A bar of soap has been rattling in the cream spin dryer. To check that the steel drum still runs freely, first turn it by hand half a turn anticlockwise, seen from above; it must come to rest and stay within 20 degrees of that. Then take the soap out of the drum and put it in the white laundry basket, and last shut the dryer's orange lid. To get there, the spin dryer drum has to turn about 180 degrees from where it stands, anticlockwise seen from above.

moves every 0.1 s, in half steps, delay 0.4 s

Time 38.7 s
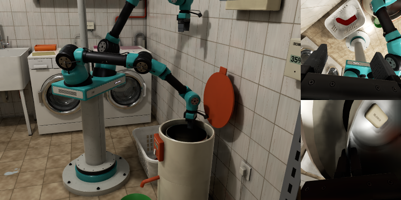C520 R565686630500600500464500407006 L555538692500600500455500411094

R464500511500456500500
R464500507502456502500
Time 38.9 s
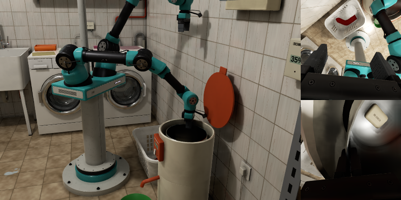C520 R562686630500600500476500403006 L555538692499600500455500411094

R464500505502456502500
R462500501500456502500
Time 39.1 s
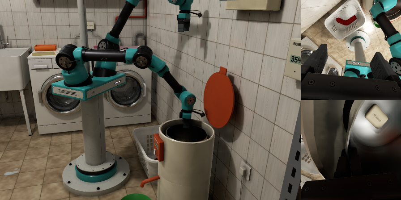C520 R558686631501600500489500401006 L555538692499600500455500411094

R462500499500456502500
R462500497500456502500
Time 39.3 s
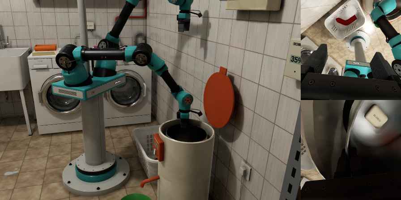C520 R554686631501600500504500400006 L555538692499600500455500411094

R462500495500456502500
R464500491500456502500
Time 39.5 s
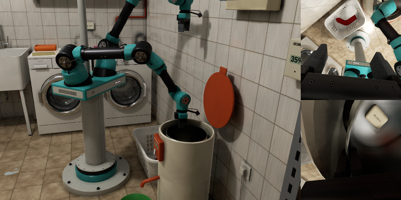C520 R549686630501600500518500402006 L555538692499600500455500411094

R464500489500456502500
R466500487500456502500
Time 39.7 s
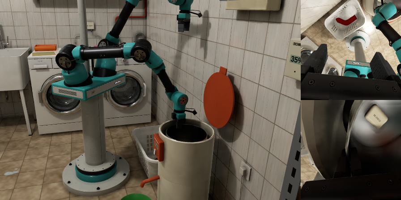C520 R545686629501600500532500405006 L555538692499600500455500411094

R467500483500456502500
R467500481500456502500
